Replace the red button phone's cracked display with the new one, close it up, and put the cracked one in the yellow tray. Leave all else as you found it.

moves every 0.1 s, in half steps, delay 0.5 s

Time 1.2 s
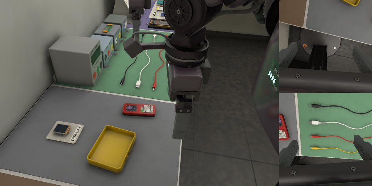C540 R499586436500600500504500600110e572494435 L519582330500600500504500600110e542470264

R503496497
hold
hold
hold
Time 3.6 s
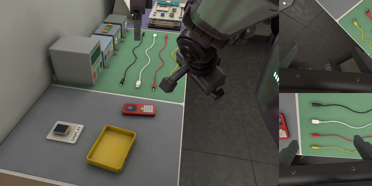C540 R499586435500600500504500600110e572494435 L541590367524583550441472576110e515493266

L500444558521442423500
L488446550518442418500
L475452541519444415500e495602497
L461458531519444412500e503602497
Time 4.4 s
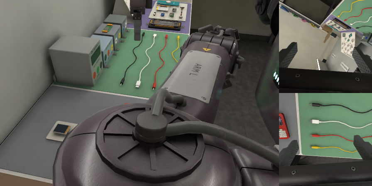C540 R499586435500600500504500600110e572494435 L547571397519531593412548501110e501533265

L437520486516448412500e537588500
L441532477516450412500e541582499
L448544471514450416500e546576497
L454552466514452422500e548568498
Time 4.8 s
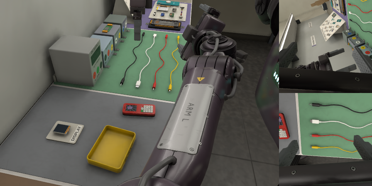C540 R499586435500600500504500600110e572494435 L535566402492514599470594484110e503556265

L463560463514454424500e550562499
L470566463510454430500e550556499
L479566460510456435500e548550500
L490564461508460442500e547544499
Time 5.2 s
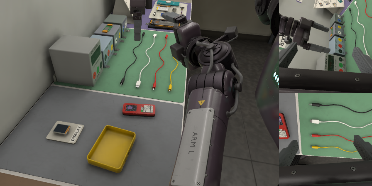C540 R499586435500600500504500600110e572494435 L521572398464519592542591498110e511576264

L496560461506462447500e545538500
L501554465505466454500e543532500
L505552469503470460500e538528501
L508544472502474466500e533522501
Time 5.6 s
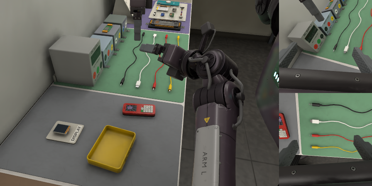C540 R499586435500600500504500600110e572494435 L513586391449536578580554527110e522590263

L509534476503478473500
L510526481501484480500
L508518485500488484500
L506510492501494492500
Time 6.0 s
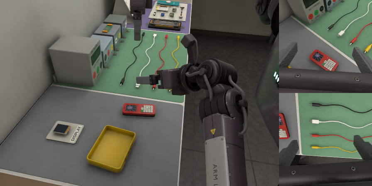C540 R499586435500600500504500600110e572494435 L512599383447554566583519552110e532598262

hold
hold
L502498499500500500500
hold
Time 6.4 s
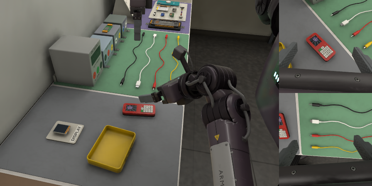C540 R499586435500600500504500600110e572494435 L513607378449563558576502565110e538602262

hold
hold
R506498500500502500500
R507498505501504502500
R511500509500504503500
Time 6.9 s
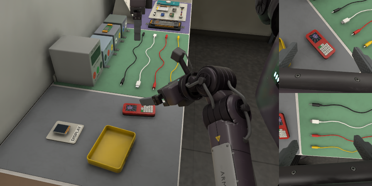C540 R499586435500600500504500600110e572494435 L514608378450564558575500566110e539603262

R515502511500506503500
R516502512500508503500
R520502514500510503500
R523506514500512503500
R525510513498512504500
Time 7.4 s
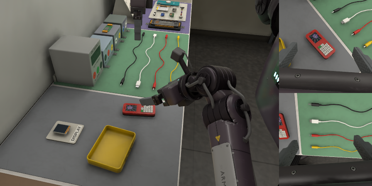C540 R500586436499600500506500600110e573494436 L514608378450564558575500566110e540603262

R525512513497512503500
R526514512497514503500
R525518507497514503500
R525522502495514504500e529530515
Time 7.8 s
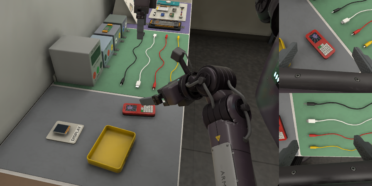C540 R503587440497600500513501599110e579497438 L514608378450564558575500566110e540603262

R524526497494512505500e530538516
R522530492494512505500e526540515
R518532484494510502500e519544515
R513532475493508504500e517544514
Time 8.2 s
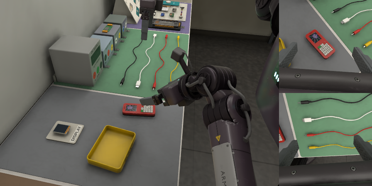C540 R509590443495600498523504597110e585501440 L514608378450564558575500566110e540603262

R509534468491508502500e513548515
R505534464491506502500e507552515
R500534457493504504500e503552513
R496532453493502504500e496548511
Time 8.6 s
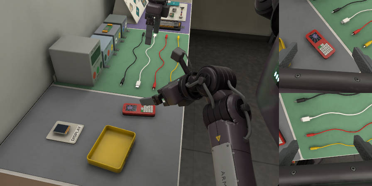C540 R513597442491599494532509594110e592509443 L514608378450564558575500566110e540603262

R494528447494498502500e492550512
R490526443494496502500e485546510
R486522441494496502500e482538510
R486518441497494503500e475536508
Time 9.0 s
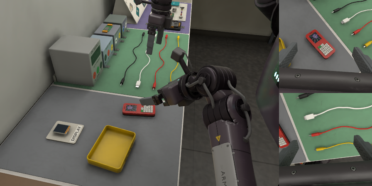C540 R514604436489599488536515592110e594517445 L514608378450564558575500566110e540603262

R483512441498492504500e473534508
R484508442501492504500e468528506
R485504447501490504500e467522505
R486502451504490505500e466516503
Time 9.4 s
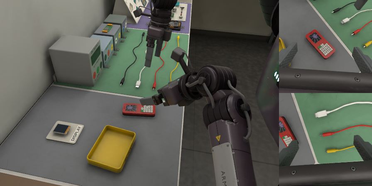C540 R512611425487598483535520591110e593528447 L514608378450564558575500566110e540603262

R487500455505490506500e466512503
R487498458505490506500
R490494464507490505500
R491492471510490505500e467500499
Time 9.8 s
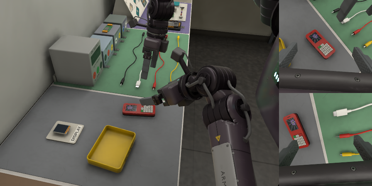C540 R508614413485597481529522593110e587535449 L514608378450564558575500566110e540603262

R490492477510490505500e472498498
R491492481510492505500e473500500
R493492485510494505500e475484498 Le504504502
R495490491510494505500e480478496
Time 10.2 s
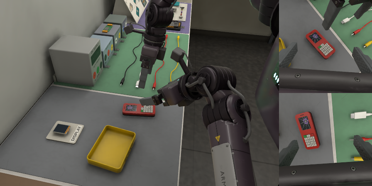C540 R505615402483597484520519596110e579538449 L514608378450564558575500566110e540603262

R493486492514494507500e478474496
R496488495514494507500e479478494
R497490497510496505500e485484495
R499492498508496503500e492488499
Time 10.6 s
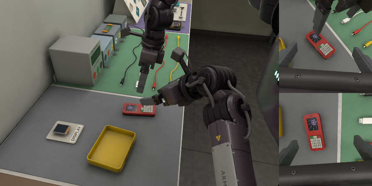C540 R502614397480597490513513598110e573537449 L514608378450564558575500566110e540602262

R498492501e493488498
R500494500504498502500
R499494498505498503500
hold
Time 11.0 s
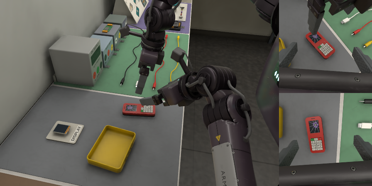C540 R501612396477597496509506599110e570534448 L514608378450564558575500566110e540603262

R502496499
hold
hold
hold
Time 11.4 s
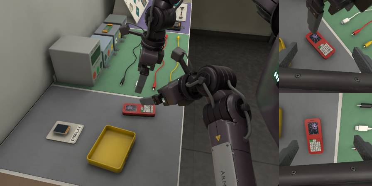C540 R500611397475597500507502600110e568531448 L514608378450564558575500566110e540603262

hold
hold
R503498497
hold
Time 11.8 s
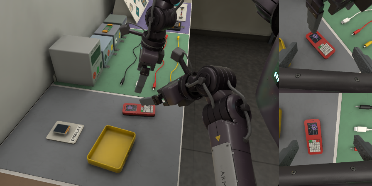C540 R500610397474597501506500600110e568531448 L514608378450564558575500566110e540603262

hold
R504502483501500492460 L506526492500500500460
R506508471500500482460 L509554489500500500460
R506522458499500472460e414456469 L502560493501498502460
R507532454499500469500 L496554501
R508540467500500476500 L497532503500500500500
R507544481498500486460 L504508502500502500460
R506526492498500494473 L504498502500500500460
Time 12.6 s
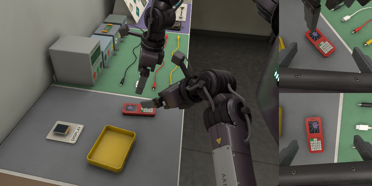C540 R501611395479598501506500600110e565530447 L514612377450565557575500566110e540603261

L503498500500500500460
R502498499 L503496497500500500460
L503498497500500500462
hold
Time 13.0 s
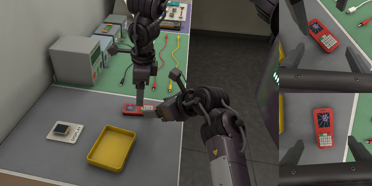C540 R502619387499600501506499600080e547523440 L513622377449564557575500566074e540603258

L502498499
L503496497
hold
hold
